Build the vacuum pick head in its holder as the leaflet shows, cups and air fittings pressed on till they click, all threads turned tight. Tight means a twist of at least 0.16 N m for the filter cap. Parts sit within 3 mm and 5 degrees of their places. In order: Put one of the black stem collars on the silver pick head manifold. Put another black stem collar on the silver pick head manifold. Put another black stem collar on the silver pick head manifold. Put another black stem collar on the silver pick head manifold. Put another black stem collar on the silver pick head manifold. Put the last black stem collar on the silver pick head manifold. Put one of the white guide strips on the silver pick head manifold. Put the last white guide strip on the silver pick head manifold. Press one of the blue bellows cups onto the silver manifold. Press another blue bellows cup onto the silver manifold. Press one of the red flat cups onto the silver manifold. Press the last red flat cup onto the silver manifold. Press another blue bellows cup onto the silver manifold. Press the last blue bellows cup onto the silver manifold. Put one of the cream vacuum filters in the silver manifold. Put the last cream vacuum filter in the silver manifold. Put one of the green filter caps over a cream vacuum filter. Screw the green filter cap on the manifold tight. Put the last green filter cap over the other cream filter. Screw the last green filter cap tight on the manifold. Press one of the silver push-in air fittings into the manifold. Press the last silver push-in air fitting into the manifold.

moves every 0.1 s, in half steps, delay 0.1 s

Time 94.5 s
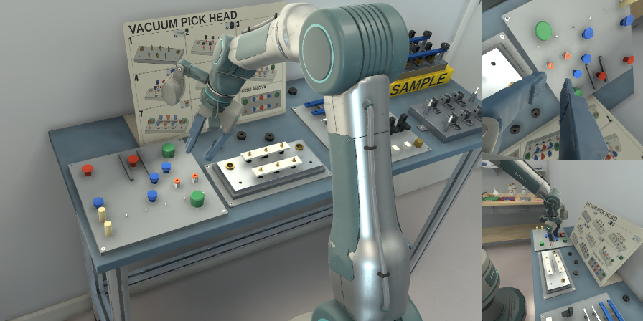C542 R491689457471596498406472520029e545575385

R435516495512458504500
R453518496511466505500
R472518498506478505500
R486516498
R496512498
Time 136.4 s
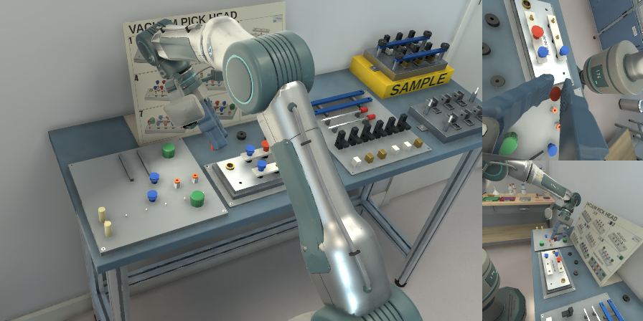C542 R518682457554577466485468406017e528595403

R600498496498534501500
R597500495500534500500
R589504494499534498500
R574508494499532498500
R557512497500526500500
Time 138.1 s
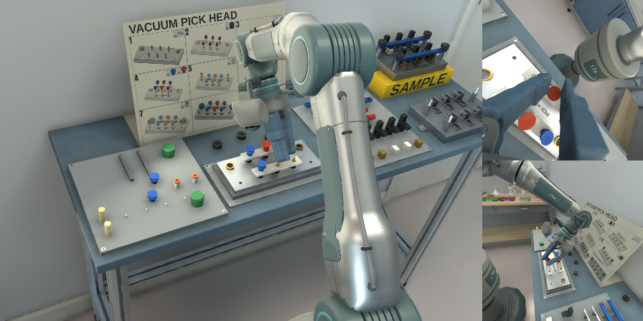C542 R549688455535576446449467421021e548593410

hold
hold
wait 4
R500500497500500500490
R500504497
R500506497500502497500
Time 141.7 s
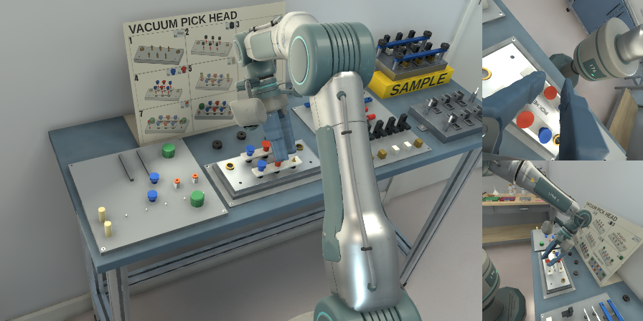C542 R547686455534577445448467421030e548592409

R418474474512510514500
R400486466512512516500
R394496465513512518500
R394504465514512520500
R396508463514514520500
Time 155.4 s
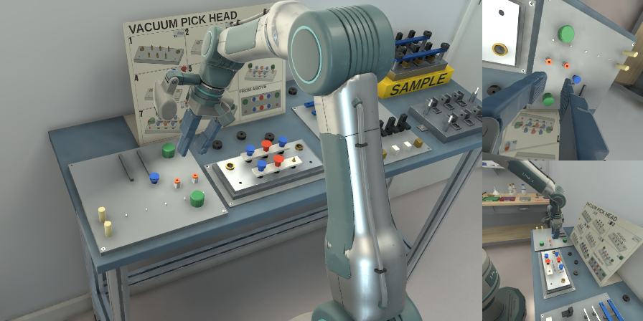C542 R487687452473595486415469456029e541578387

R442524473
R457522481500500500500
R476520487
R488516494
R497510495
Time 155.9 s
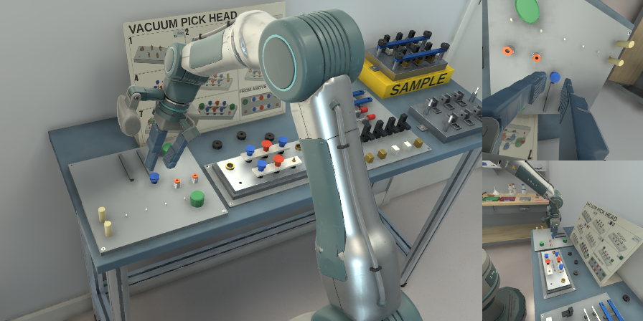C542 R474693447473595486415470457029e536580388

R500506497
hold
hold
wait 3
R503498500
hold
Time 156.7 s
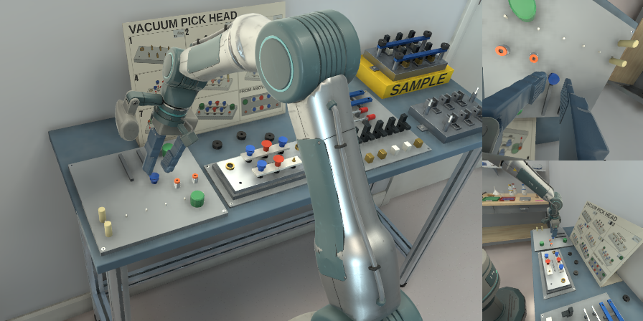C542 R474695446473595486415469457029e535581389

hold
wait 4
R500506497
R499516496
R499522496
R499524496
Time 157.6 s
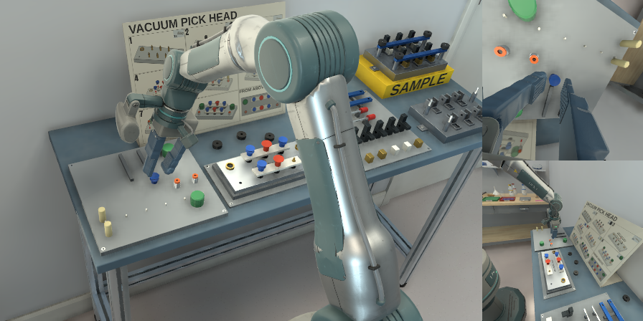C542 R474698446473595486415469457029e534582390

R498520497
R499514498
R500508497
R502504499
R502502499
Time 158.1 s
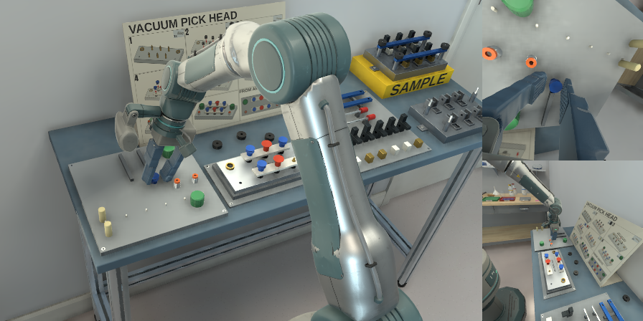C542 R473702446473595486415469457029e533583391

hold
hold
hold
R502496499500502500484
hold
hold
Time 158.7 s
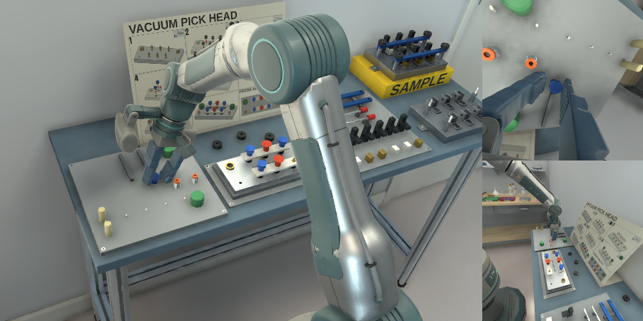C542 R473703446473595486415469457029e533583391

hold
hold
hold
R500492497
R500480497
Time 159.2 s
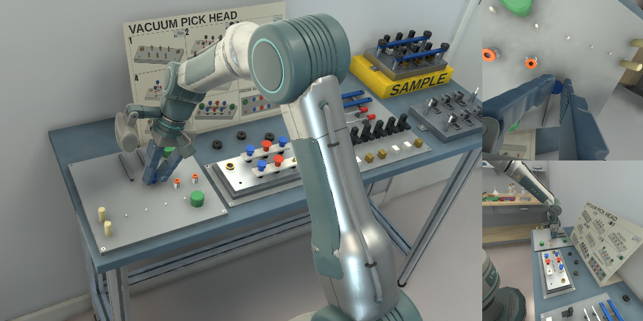C542 R473703446473595486415469457015e533583391

R510464500501504502500
R526452506501510502500
R550450511498520501500
R572456518498528501500
R589464523500532500500
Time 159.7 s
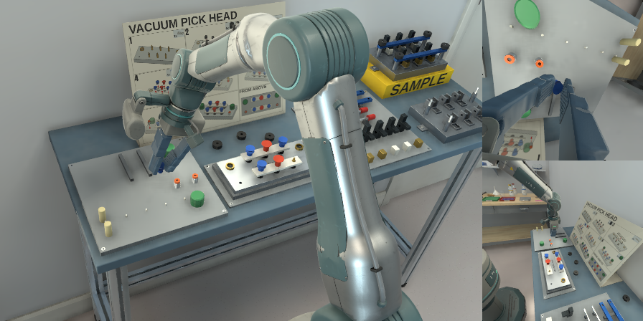C542 R481693448470595489411468467015e541577386

R595472524500534500500
R596478525500534500500
R596482525500532500500
R598484524499532498500
R598488524499534498500
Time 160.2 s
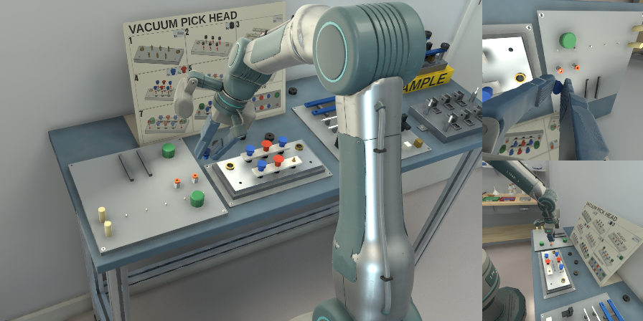C542 R507686455467594499406467496015e554571381

R598492524502534499500
R598494524502534499500
R598496524500534500500
R599500526500534500500
R593504525500532497500
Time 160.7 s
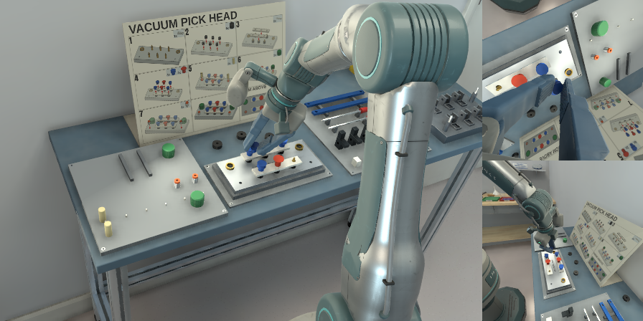C542 R534685462468594509410466527015e564569378

R583506520500532497500
R568510516502530499500
R550514511502524499500
R529516506502516499500
R513516501
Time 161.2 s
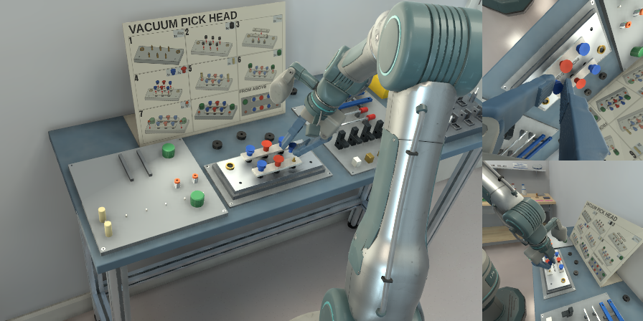C542 R553688467471594517420466549015e569570380

R504510499
R500506497499500498500
R499502498499500498505
R499498498
hold
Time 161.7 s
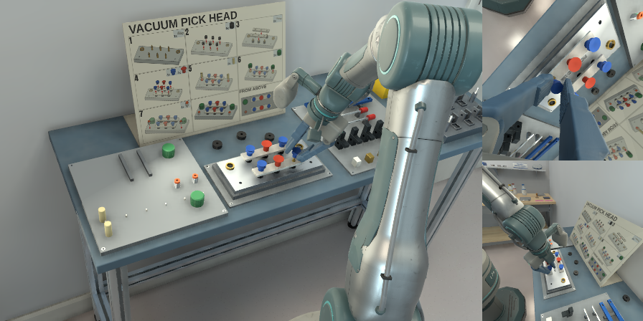C542 R554691467472594518420467551018e569570381

hold
hold
hold
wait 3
R497498495
hold
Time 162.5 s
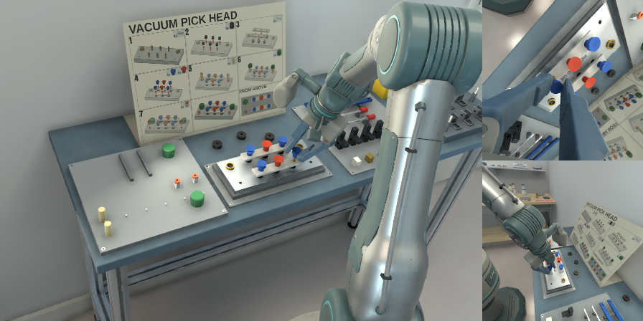C542 R554691467472594518420467551019e569570381

hold
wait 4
R499500498500500500490
R499504498
R500508497502502499500
R499512496
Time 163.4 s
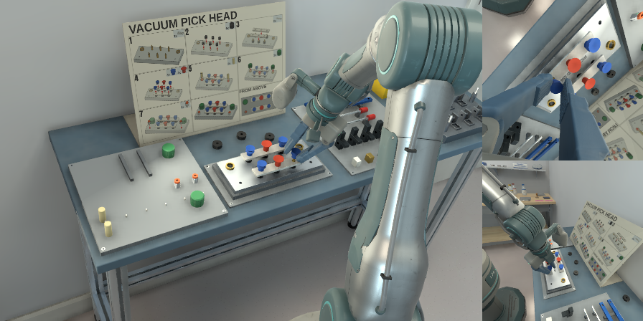C542 R553692467472595517420467551019e569571382

R498518497
R498522497
hold
R499512498
hold
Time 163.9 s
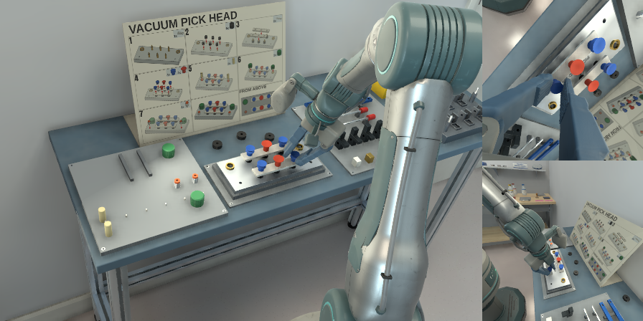C542 R553694467473594519421467551018e569571383

hold
R498506497
R498500497
R498496497
R498494497
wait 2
R499494498500500500510
hold
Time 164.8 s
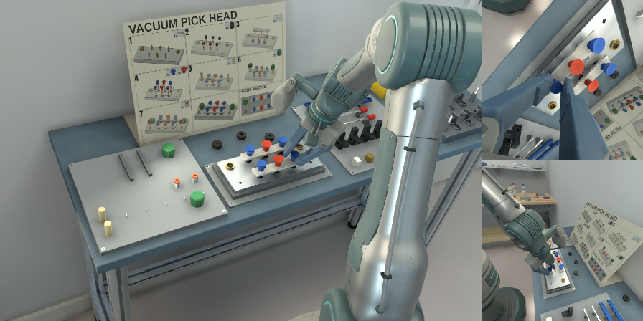C542 R553694467473595518421467551019e569571382

hold
hold
R499496498
R497492500
R498486497
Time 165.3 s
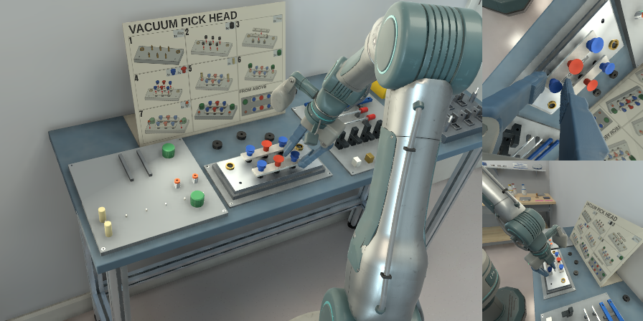C542 R553693467473595518421467551029e569571382

R501476494
R495466489500496500500
R477458482500490500500
R451462469499482498500
R424472455498478497500
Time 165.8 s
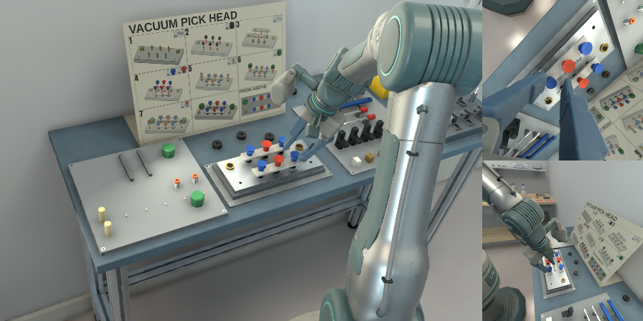C542 R551686466472595517419467549029e568569377

R407482448498474497500
R401486447499472498500
R401490447499472498500
R401494447498472497500
R400496448498472497500
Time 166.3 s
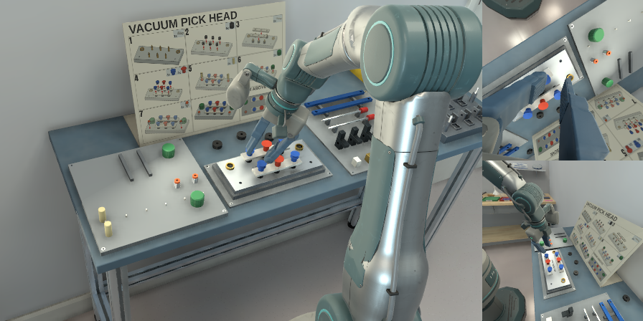C542 R524682452473596509408471526029e559566369

R400498448499472498500
R400500448499474498500
R401502450499474498500
R401502450499472498500
R403504449499472498500
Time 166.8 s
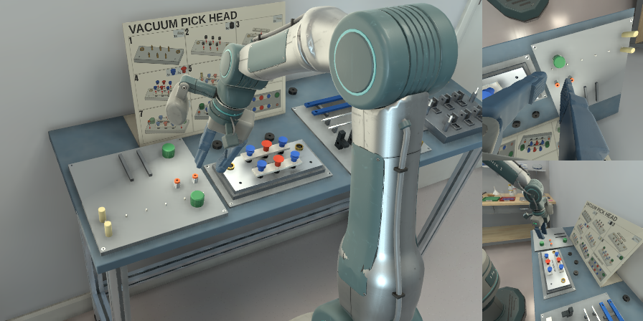C542 R497682438475597501403475502029e550567368

R403506449499472498500
R401508450499472498500
R401508450500474500500
R402512452500474500500
R409514454499472498500
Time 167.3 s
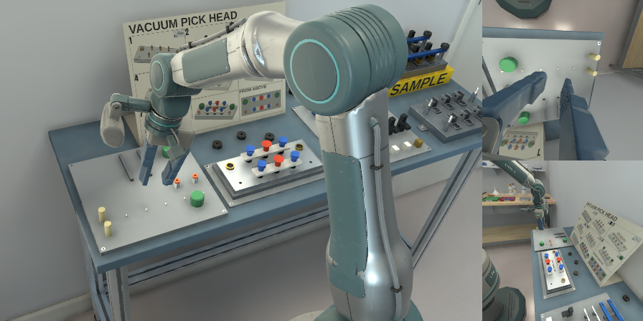C542 R470684425479598495405479477029e537571369

R422516459500472497500
R439516469502476499500
R457516477500480500500
R475516486498488501500
R488514494
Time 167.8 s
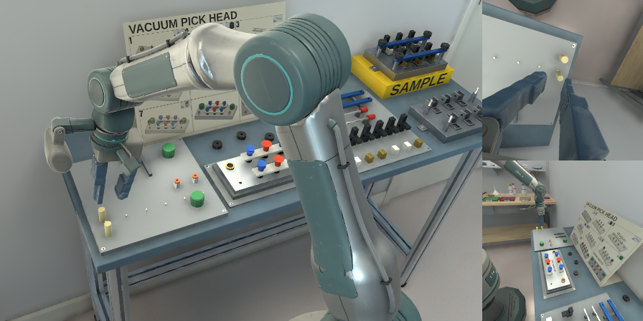C542 R452689416484598491412482456029e526576371

R498510497
R502506499501500502500
hold
hold
R502498499500500500500
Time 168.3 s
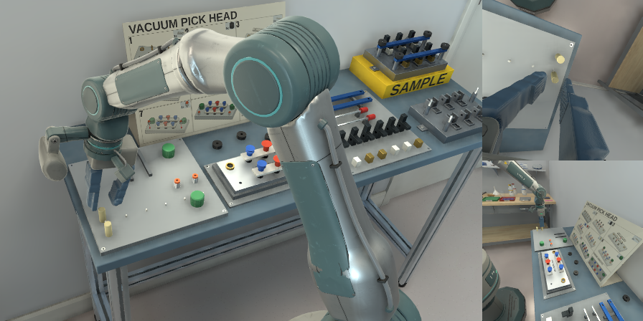C542 R451692415483598492413481455029e525576371

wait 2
R503496500
hold
R506496501
R507496503
hold
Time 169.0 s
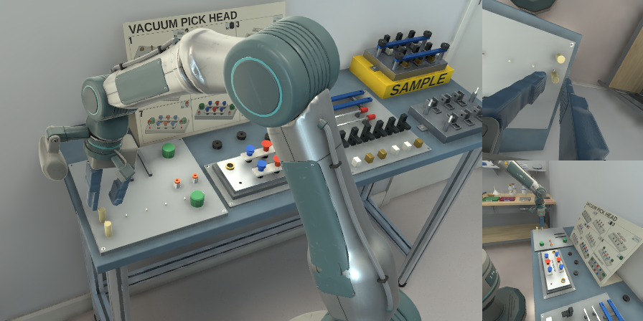C542 R452692416483598491413481455029e525576371

hold
hold
hold
hold
hold
hold
R502498499
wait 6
R505506497500500500493
R505516497
R503522498
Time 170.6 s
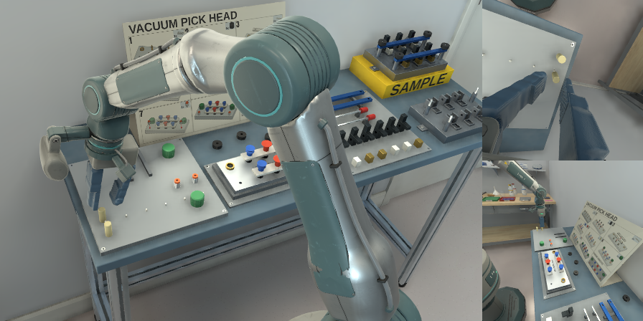C542 R452693416483598491413481455029e525576372

R503522498
R503520498
R502516499
R503508500
R503504500
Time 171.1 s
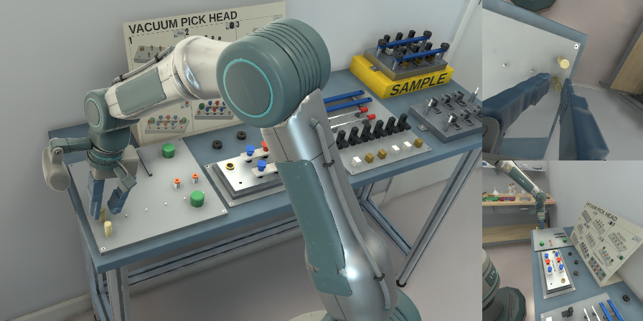C542 R452699415483598491413481455022e523578373

hold
hold
hold
R503496500500500500487
hold
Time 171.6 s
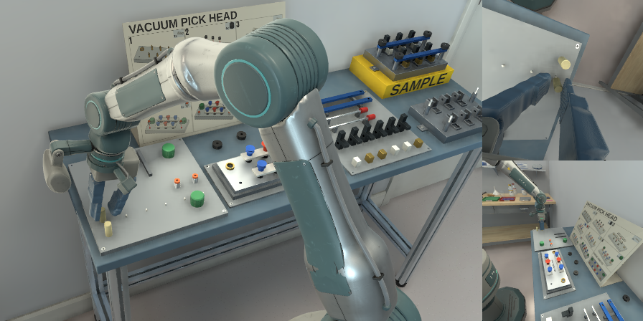C542 R452700416483598491413481455022e522579374

hold
R503498498
hold
hold
R502490499
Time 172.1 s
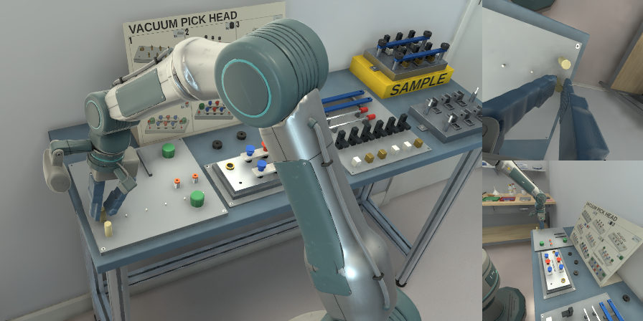C542 R452700416483598491413481455012e523579374

R502478499
R511466505501504502500
R528458515501512502500
R548456530498520501500
R563462544498528501500
